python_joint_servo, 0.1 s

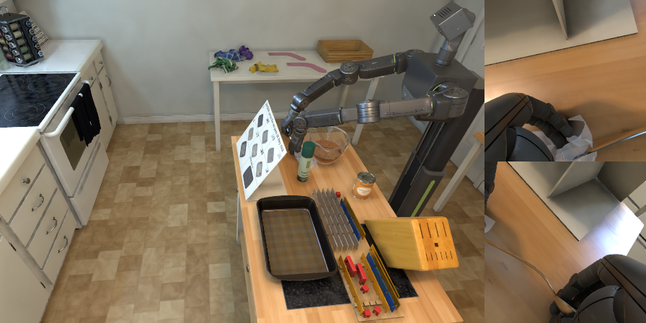R joints 76 8 -111 38 96 -42 13, 652 -74 932, -24 -4 -97, 91 34 -24, 0, tips 14 36 103, 20 47 104, 5 43 104, -8 37 47, -18 35 43. L joints 79 3 -122 33 -64 60 -109, 613 55 940, -41 -48 -77, -59 -51 63, 44, tips 13 -11 104, 20 -67 105, 5 -67 105, -8 -34 56, -18 -33 50. Torso joints 871. Base. Camera 827 1337 1894, 4 -76 -64, -100 -8 3
right.servo_j([1.324, 0.133, -1.930, 0.664, 1.679, -0.737, 0.229])
right.gripper.move(0.000)
right.move_thumb(0.014, 0.036, 0.103)
right.move_index(0.020, 0.047, 0.104)
right.move_middle(0.005, 0.043, 0.104)
right.move_ring(-0.008, 0.037, 0.047)
right.move_little(-0.018, 0.035, 0.043)
left.servo_j([1.383, 0.050, -2.127, 0.580, -1.120, 1.049, -1.908])
left.gripper.move(0.044)
left.move_thumb(0.013, -0.011, 0.104)
left.move_index(0.020, -0.067, 0.105)
left.move_middle(0.005, -0.067, 0.105)
left.move_ring(-0.008, -0.034, 0.056)
left.move_little(-0.018, -0.033, 0.050)
torso.move(0.871)
base.move(0.000, 0.000, 0.000)

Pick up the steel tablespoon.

right.servo_j([1.322, 0.133, -1.919, 0.648, 1.690, -0.740, 0.214])
right.move_thumb(0.012, 0.048, 0.098)
right.move_index(0.019, 0.043, 0.103)
right.move_middle(0.005, 0.041, 0.103)
right.move_ring(-0.009, 0.036, 0.047)
left.servo_j([1.369, 0.044, -2.125, 0.556, -1.116, 1.058, -1.921])
left.gripper.move(0.056)
left.move_index(0.019, -0.065, 0.105)
left.move_middle(0.002, -0.093, 0.104)
left.move_little(-0.018, -0.033, 0.051)
